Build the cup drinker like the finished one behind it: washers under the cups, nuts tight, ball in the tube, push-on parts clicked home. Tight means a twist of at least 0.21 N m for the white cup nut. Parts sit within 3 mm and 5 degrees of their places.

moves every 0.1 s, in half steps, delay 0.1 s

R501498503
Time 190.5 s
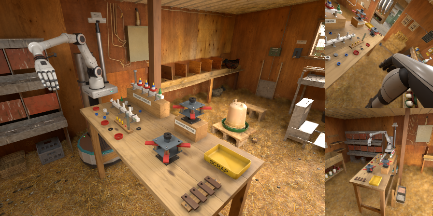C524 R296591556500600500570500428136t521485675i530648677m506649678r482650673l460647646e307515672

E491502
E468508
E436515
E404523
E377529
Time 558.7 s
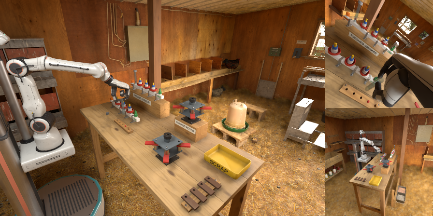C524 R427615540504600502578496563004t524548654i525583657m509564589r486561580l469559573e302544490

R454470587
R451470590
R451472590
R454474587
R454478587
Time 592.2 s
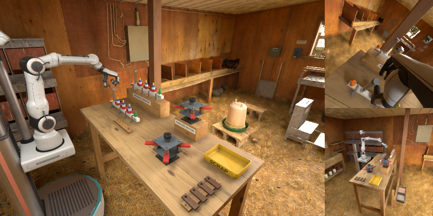C524 R390612615504600503577495563026t523534657i523600659m509562605r486557593l470555584e312544499

R460464452i500504509
R455462446499500502500i500502503
R453464442498500503500
R453468442
R454468443496500502500
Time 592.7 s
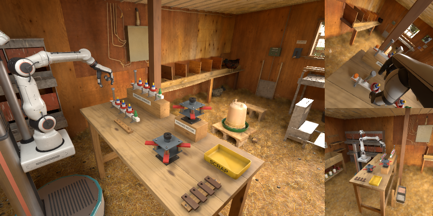C524 R380602603503600503578496563045t522521676i521612676m509562606r486557593l470555584e305544486

R453468442495500504500
R453472442
R457476446
R465482456497500505500
R473492469
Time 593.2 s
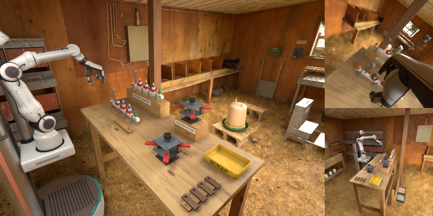C524 R367594588502600502578497563045t522521676i521612676m509562606r486557593l470555584e297547471

R485500482496498502500
R496500492
hold
R501500498
hold
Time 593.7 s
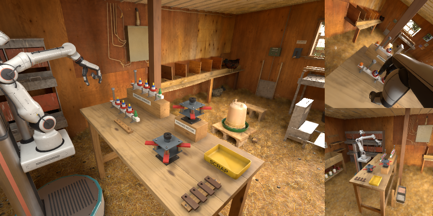C524 R363593583501600500577499563045t522521676i521612676m509562606r486557593l470555584e296548467

hold
hold
hold
hold
hold
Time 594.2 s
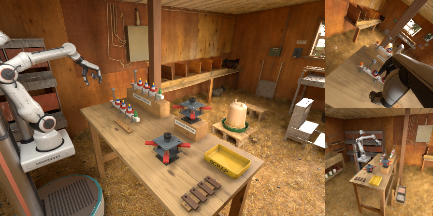C524 R363593583500600500577500563045t522521676i521612676m509562606r486557593l470555584e296548467

hold
hold
hold
hold
hold
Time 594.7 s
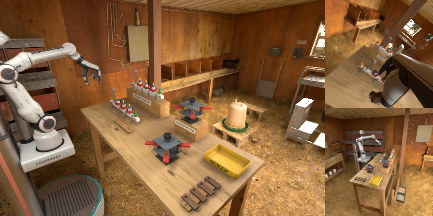C524 R363593583500600500577500563045t522521676i521612676m509562606r486557593l470555584e296548467

done
